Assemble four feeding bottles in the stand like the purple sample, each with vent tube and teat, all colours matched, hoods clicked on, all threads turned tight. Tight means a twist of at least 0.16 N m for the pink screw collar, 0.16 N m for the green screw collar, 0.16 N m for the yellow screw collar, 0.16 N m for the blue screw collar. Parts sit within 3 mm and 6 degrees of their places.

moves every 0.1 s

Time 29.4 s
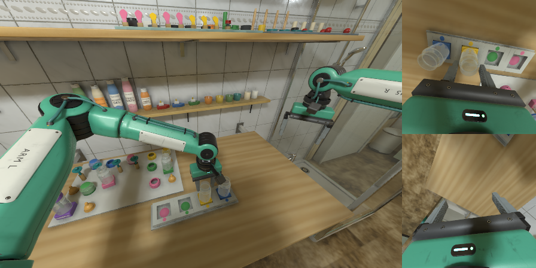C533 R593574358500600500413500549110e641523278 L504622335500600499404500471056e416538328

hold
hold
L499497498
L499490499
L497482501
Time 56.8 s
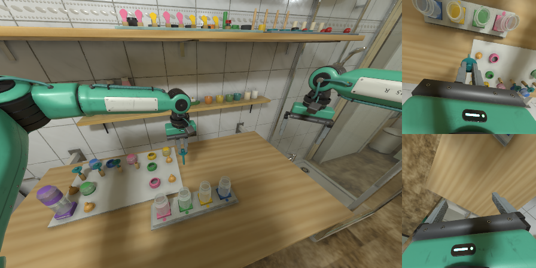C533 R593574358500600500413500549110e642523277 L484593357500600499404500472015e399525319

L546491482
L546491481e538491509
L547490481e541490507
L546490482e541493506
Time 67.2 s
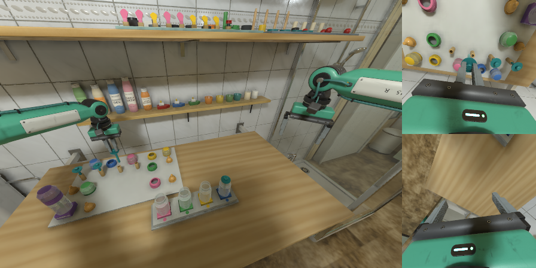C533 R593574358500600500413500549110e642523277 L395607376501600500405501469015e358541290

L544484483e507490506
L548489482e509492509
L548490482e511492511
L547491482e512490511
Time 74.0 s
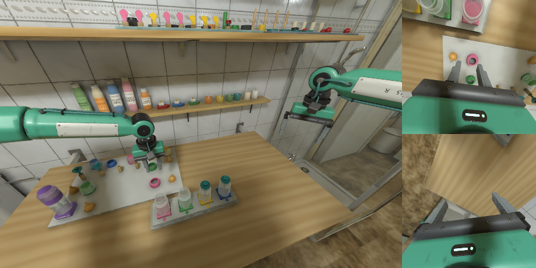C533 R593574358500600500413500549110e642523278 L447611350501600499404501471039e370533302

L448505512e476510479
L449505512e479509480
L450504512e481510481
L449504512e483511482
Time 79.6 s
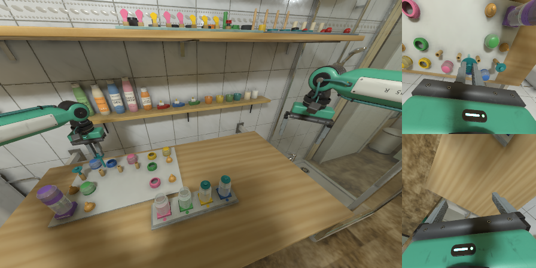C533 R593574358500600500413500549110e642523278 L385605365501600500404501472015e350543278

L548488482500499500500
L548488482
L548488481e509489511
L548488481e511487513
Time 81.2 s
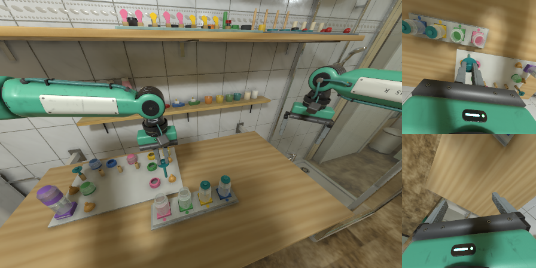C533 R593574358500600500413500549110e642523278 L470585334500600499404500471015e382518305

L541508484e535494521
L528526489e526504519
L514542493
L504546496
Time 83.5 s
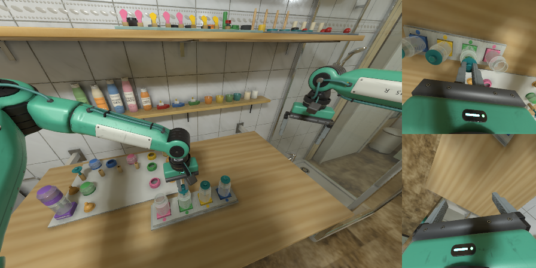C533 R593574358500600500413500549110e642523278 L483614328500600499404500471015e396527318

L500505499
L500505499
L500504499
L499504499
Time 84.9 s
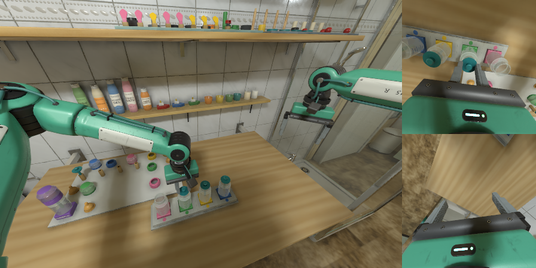C533 R593574358500600500413500549110e642523277 L483617328500600499404500471031e396529319

L490480501
L478479504
L465484507
L454491511e461503476
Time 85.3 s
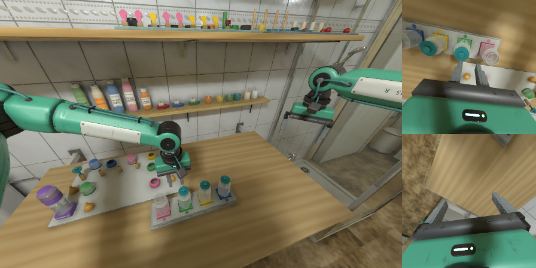C533 R593574358500600500413500549110e641523278 L477609330500600499404500471031e386527313

L449498512500501500508e460507474
L448502512e460511473
L448504512e464513473
L449505512e467514473
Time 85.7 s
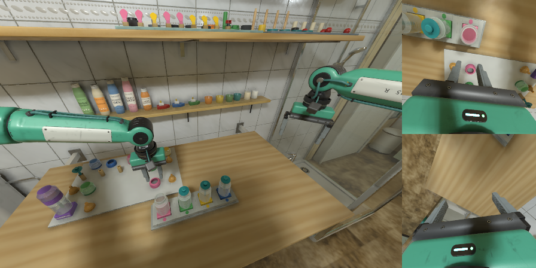C533 R593574358500600500413500549110e642523278 L452609337501600499404501472039e369531300

L449505512e470514473
L449504512e473514473
L448504512e477513474
L449504512e480513476
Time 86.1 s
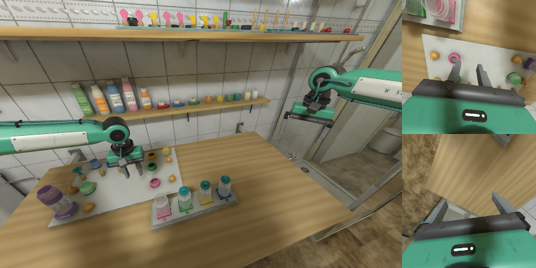C533 R593574358500600500413500549110e642523278 L429611343501600499404501472039e356537287

L449504512e483513478
L449505512e485512479
L449504512e488510481
L450504512
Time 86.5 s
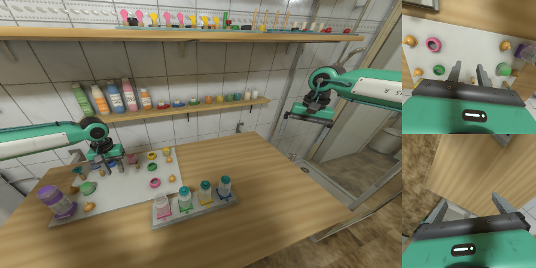C533 R593574358500600500413500549110e642523278 L409614348501600499404501472039e349543276

L450504512
L450504512
L449504513
L449504512500501500500e497503494
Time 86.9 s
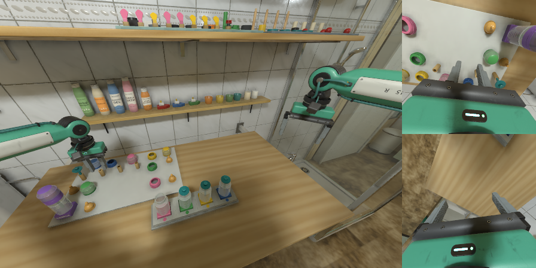C533 R593574358500600500413500549110e642523278 L384616355501600500404501472039e346548270

L450504512e499501498
L450503512e500505502
L453504511e500510503
L457503511e501508505
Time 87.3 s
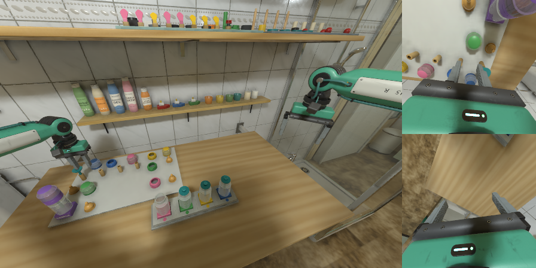C533 R593574358500600500413500549110e642523278 L362618361502600500404502473039e345550269

L464503509e503502508
L472502507
L481500504
L489499502
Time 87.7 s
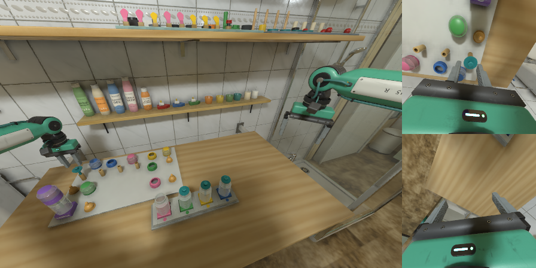C533 R593574358500600500413500549110e642523278 L348619364502600500404501472039e346551271

L494499501
hold
hold
hold
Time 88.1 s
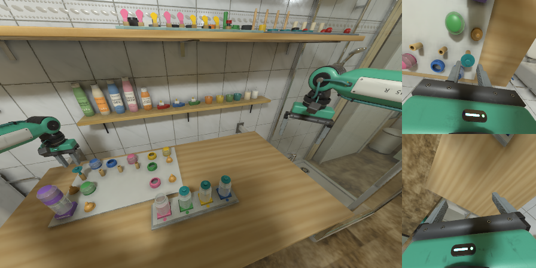C533 R593574358500600500413500549110e642523278 L346620365501600500404501472039e346551272

hold
hold
L502498499
L503498499
hold
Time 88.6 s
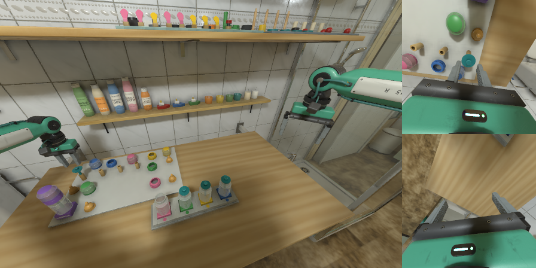C533 R593574358500600500413500549110e642523278 L347619365501600500404501473039e346551272

hold
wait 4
L500509499
L500519500
L501517501
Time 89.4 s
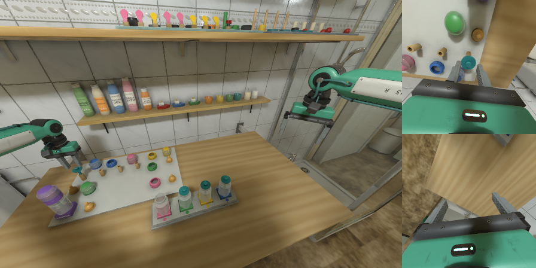C533 R593574358500600500413500549110e642523278 L347624365501600500404501472039e346552273

L501510500
hold
hold
L501499499500500500469
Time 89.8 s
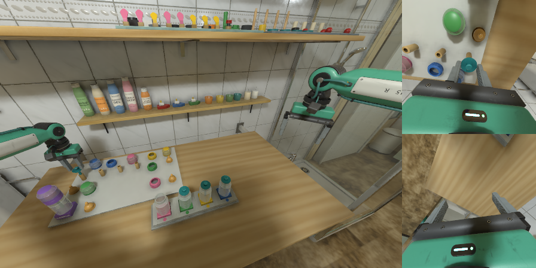C533 R593574358500600500413500549110e642523278 L347627365501600500404501472039e346553273

L501499499
hold
hold
L500497499
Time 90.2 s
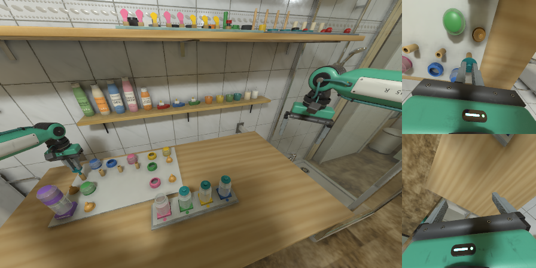C533 R593574358500600500413500549110e642523278 L347627365501600500404501472015e346553273

L500490499
L501480499
L501470498e501489500
L504464497
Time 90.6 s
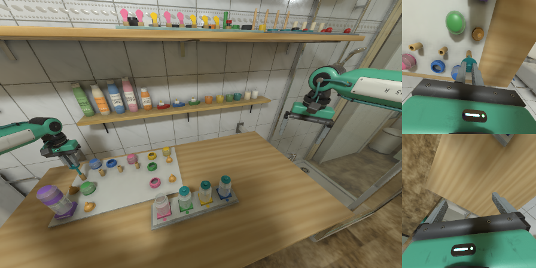C533 R593574358500600500413500549110e642523278 L347619365501600500404501472015e346551272

L517464493
L532469488
L542477484
L546485482
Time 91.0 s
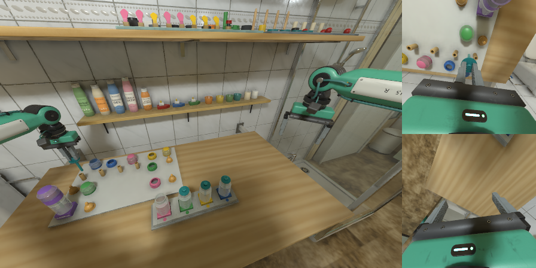C533 R593574358500600500413500549110e642523278 L359606361501600500404501473015e345549268

L548488482
L548488482e501493500
L548488482500499500500
L548488481
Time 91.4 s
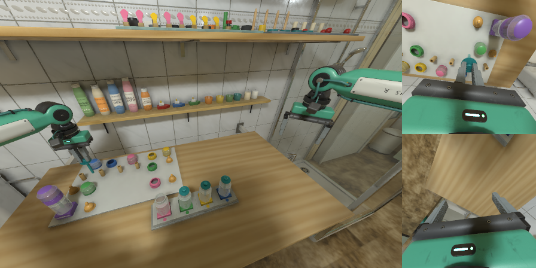C533 R593574358500600500413500549110e642523278 L377602354500600500404500472015e344547266

L548488481
L548488482
L549488482e506488511
L549488482e509486515
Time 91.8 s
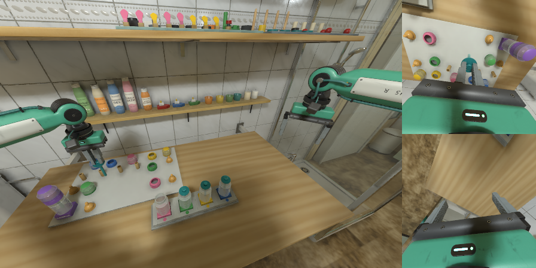C533 R593574358500600500413500549110e642523278 L401596345500600500404500472015e346544269

L548488481e510485516
L548488481e512484518
L548488482e513484520
L548488482e516482522
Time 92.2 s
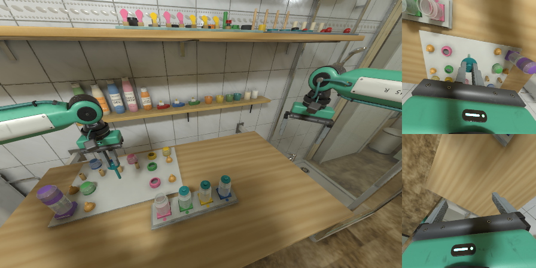C533 R593574358500600500413500549110e642523278 L422591337500600500404500472015e351537277

L548488482e519481524
L548488482e521480524
L548489481e524479525
L548490481500499499500e527480525
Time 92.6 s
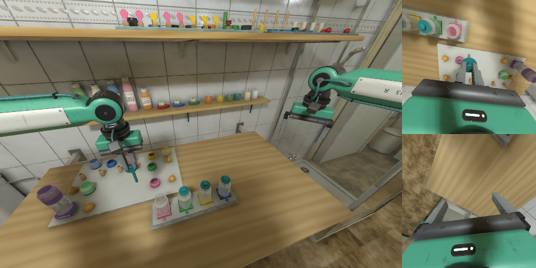C533 R593574358500600500413500549110e642523278 L443586329500600499404500472015e360528287

L546497482e529482526
L542509484e529488526
L529527489e522500524
L515542494e513512521
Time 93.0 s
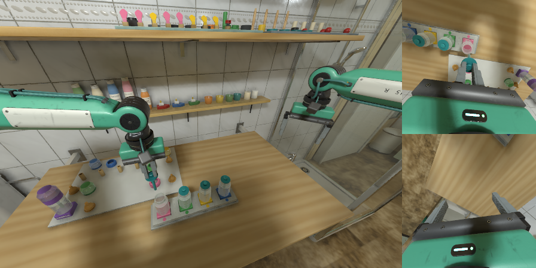C533 R593574358500600500413500549110e641523278 L460591323499600499404499471015e371522298

L505545497e507518517
L500542498e504519513
L499533499e504516510
L500524499e503512508
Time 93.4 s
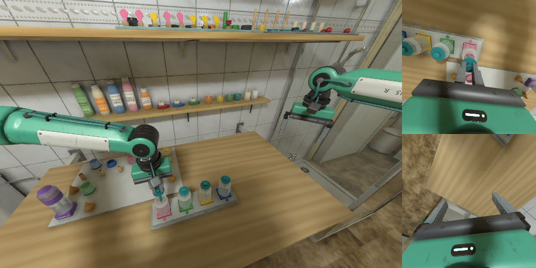C533 R593574358500600500413500549110e642523278 L462609322500600499404500471015e374529304

L500516499
L500509499
L499504499
hold
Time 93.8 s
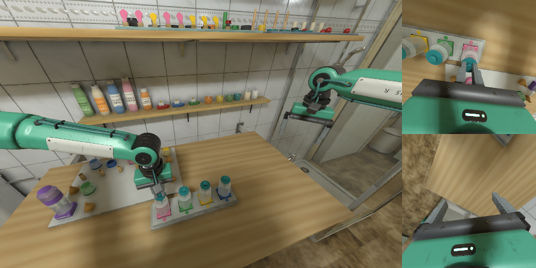C533 R593574358500600500413500549110e642523278 L462614322500600499404500471015e374532305

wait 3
L499499499
L498499499
L498500499
hold
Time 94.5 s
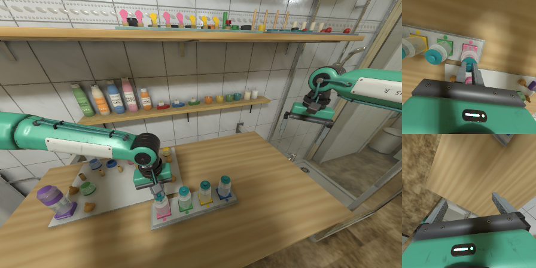C533 R593574358500600500413500549110e642523278 L462614322500600499404500471015e374532305

hold
hold
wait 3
L499502499
L499504499
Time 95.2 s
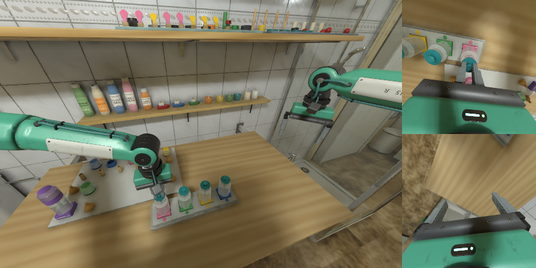C533 R593574358500600500413500549110e642523278 L462615322500600499404500471015e374533305

L499505499
L499505499
L499503499
L500502499
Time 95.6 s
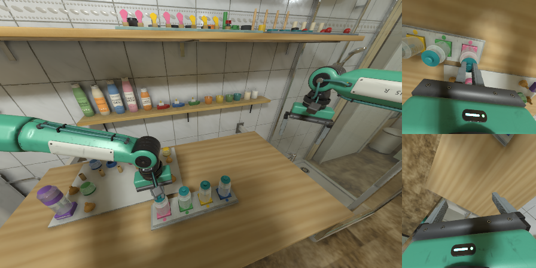C533 R593574358500600500413500549110e642523278 L461617322500600499404500471015e374534306

hold
hold
L499500499500500500516
hold
hold
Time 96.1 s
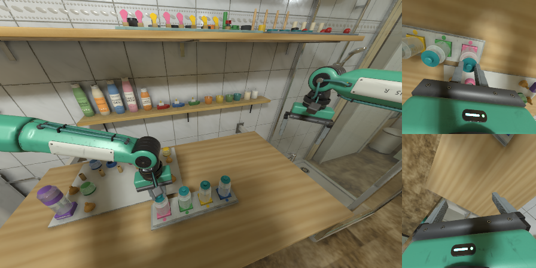C533 R593574358500600500413500549110e642523278 L461618322501600499404500471031e374534306

hold
L500497499
L500490500
L500483503
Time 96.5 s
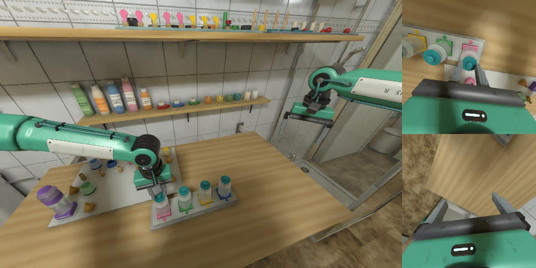C533 R593574358500600500413500549110e642523278 L462615322501600499404500471031e374533305

L500486516
L500495530e508499506
L500508540500501500500e512504511
L500518545501501500519
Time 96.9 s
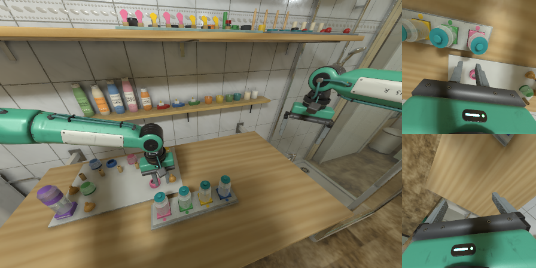C533 R593574358500600500413500549110e642522278 L462615337501600499404500471031e376532307

L500524546
L500525545
L501524540500501500500e517516517
L501522535e517513515
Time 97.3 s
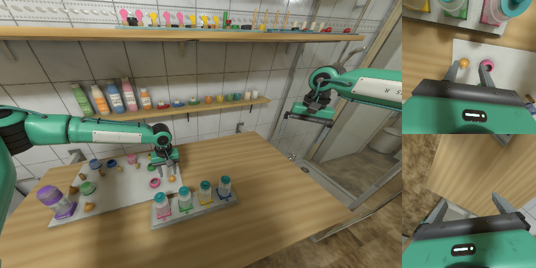C534 R593574358500600500413500549110e642523277 L463626356501600498404500472050e383540315

L500519528
L499516519
L499512511
L500507505
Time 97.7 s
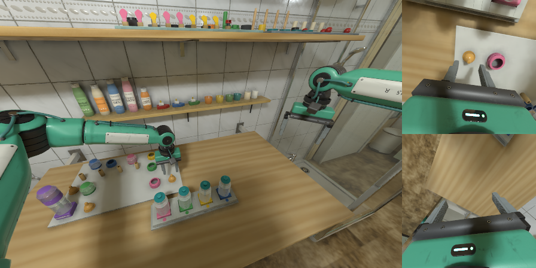C534 R593574358500600500413500549110e642523277 L463632364501600499404500472050e387545318

L500503501
hold
hold
hold
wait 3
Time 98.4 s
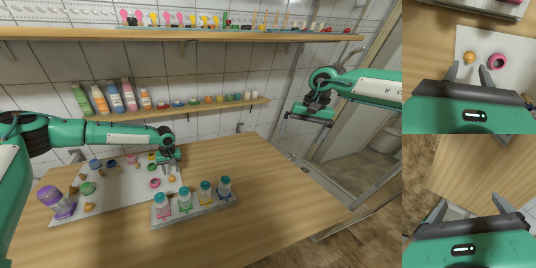C533 R593574358500600500413500549110e642523277 L463633365501600499404500472050e388545319

L499510498
L499521498
L499524498
L499521498e505509504
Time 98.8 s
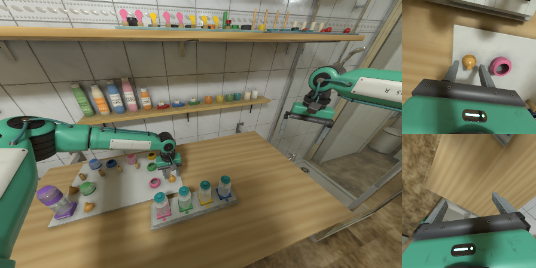C534 R593574358500600500413500549110e642523277 L463642364501600499404500472050e388549320

L499515498
L500509498
L499504499
L499501499
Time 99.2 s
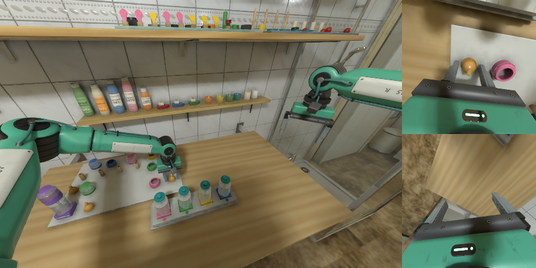C533 R593574358500600500413500549110e642522277 L462645364501600499404500472050e389551321

hold
L500499499501500500471
hold
hold
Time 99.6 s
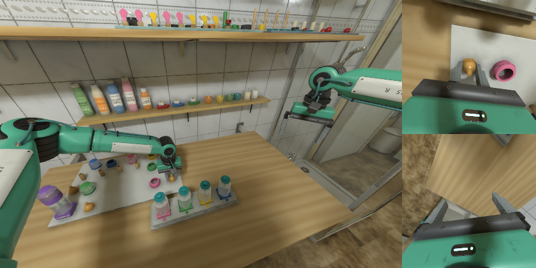C533 R593574358500600500413500549110e642523277 L463645364501600500404500472031e389551321

L499499499
L499497499
L500490499
L503482498
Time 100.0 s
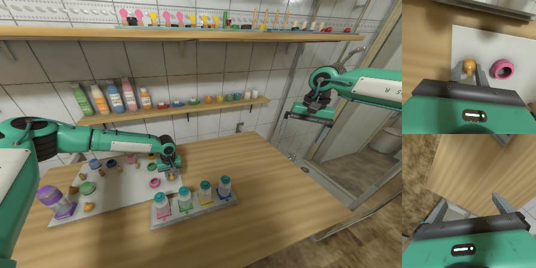C534 R593574358500600500413500549110e642523277 L463643364501600500404501472031e389550320

L510474495
L518469492
L529468489e517483506
L537469486e523482508
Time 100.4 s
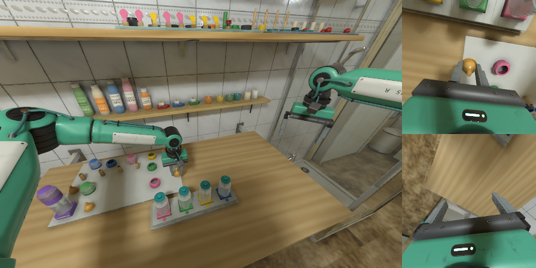C533 R593574358500600500413500549110e642523277 L473630360501600500404500472031e392544321

L541471485e529485510
L542474485e531487510
L543475484500499500500e532488509
L543475484e533488508
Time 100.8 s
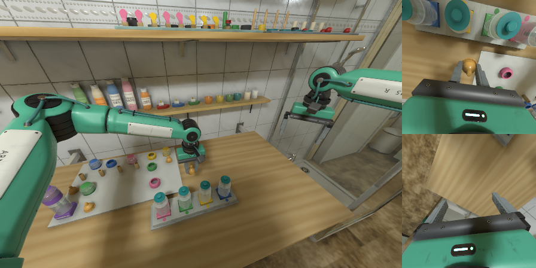C534 R593574358500600500413500549110e642522277 L492618354500600500404500472031e405537325

L543475484e534489507
L543475483e535488505
L543477483e536489504
L543480484e538493504
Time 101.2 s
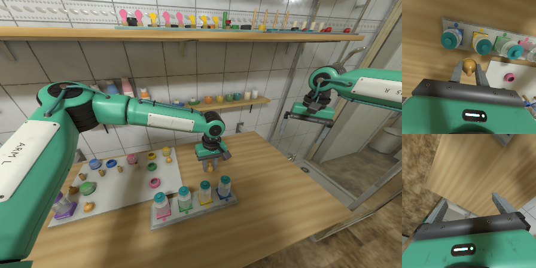C533 R593574358500600500413500549110e641523277 L512608347500600499404499471031e421531327

L541490485500499499500e537496503
L535501486
L523510490
L511516495
